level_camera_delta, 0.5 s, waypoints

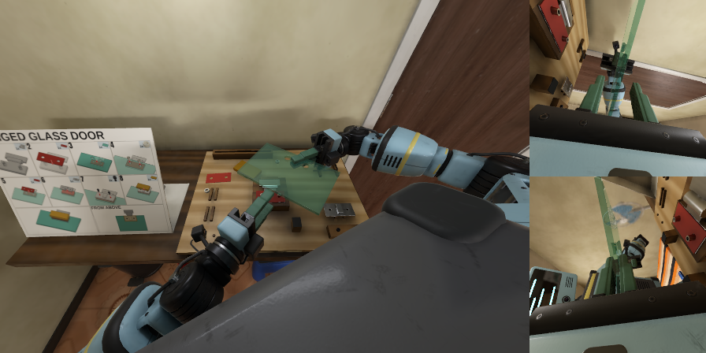R 84 325 347, -89 1 -45, 0 100 1, 8. L 6 330 221, 56 1 83, 0 -100 1, 40. Base. Head -27 48. Camera 1365, 0 74 67, 100 0 0

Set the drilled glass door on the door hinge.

R500499500499500501492 L526495541501500500500 B500500500 E501500
